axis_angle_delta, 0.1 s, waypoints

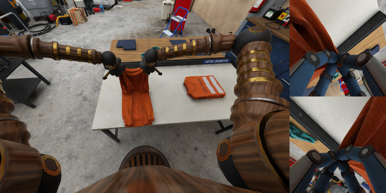R 773 -82 269, 62 2 -79, -3 100 0, 0, tips 0 -8 179, 13 -1 175, -2 11 180, -12 2 179. L 766 152 270, 62 1 -79, -2 100 0, 5, tips 0 12 179, 13 -1 179, 0 -13 180, -13 -2 180. Base. Head -5 55. Camera 110 -6 808, 57 -5 -82, -9 -100 0

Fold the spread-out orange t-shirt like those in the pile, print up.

right position: -2.8 -0.1 0.0; rotation: -0.82 -0.18 -0.55 0.3; thumb: 0.0 3.2 -2.4; index: -3.4 0.1 -2.7; middle: 0.2 -4.5 -3.8; ring: 4.2 -0.2 -3.5
left position: -2.7 0.1 0.0; rotation: 0.13 -0.99 0.05 0.8; gripper: 0.0; thumb: 0.0 -3.2 -2.3; index: -4.4 0.1 -3.7; middle: 0.0 4.4 -3.8; ring: 4.4 0.2 -3.7
base: 2.6 -0.1 0.0
head: -0.1 0.1
